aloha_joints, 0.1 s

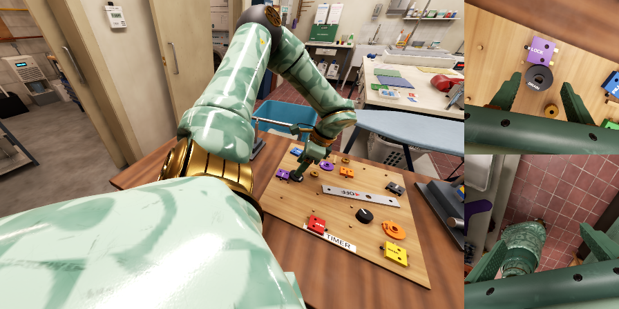R joints 115 60 -95 114 -118 116 -165, 444 -281 175, 0 0 -100, 0 -100 0, 110. L joints -21 126 -3 103 -88 73 145, 383 504 68, -20 14 -97, 50 86 2, 60. Torso joints 288. Base. Head 83 38. Camera 96 85 476, 9 78 -62, 99 -12 0
[-0.372, 2.194, -0.059, 1.806, -1.541, 1.279, 2.531, 0.55, 2.008, 1.047, -1.656, 1.994, -2.062, 2.031, -2.872, 1.00, 0.288, 0.000, 0.000, 0.000, 1.452, 0.670]

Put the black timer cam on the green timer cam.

[-0.446, 2.180, -0.031, 1.799, -1.560, 1.230, 2.569, 0.55, 2.009, 1.046, -1.656, 1.993, -2.062, 2.031, -2.872, 1.00, 0.288, 0.000, 0.000, 0.000, 1.451, 0.670]
